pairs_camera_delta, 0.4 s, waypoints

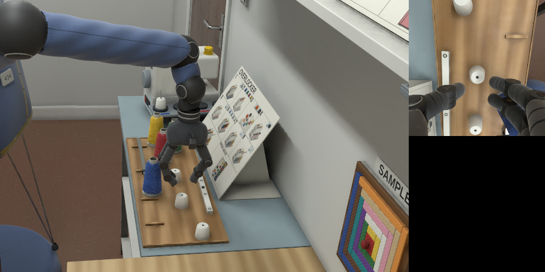R -58 112 1579, -9 89 45, -98 -1 -18, 36, tips 0 -30 176, 15 29 178, -15 29 178. Base. Camera 905, 8 -89 -45

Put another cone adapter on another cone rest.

position x=-3 y=+55 z=+19 rotation rx=-0.5 ry=-0.3 rz=-0.6 grip=-1 thumb thumb_x=+0 thumb_y=+1 thumb_z=+0 index index_x=+0 index_y=+0 index_z=+0 middle middle_x=+0 middle_y=+0 middle_z=+0 | base forward=+0 left=+0 turn_left=+0.0
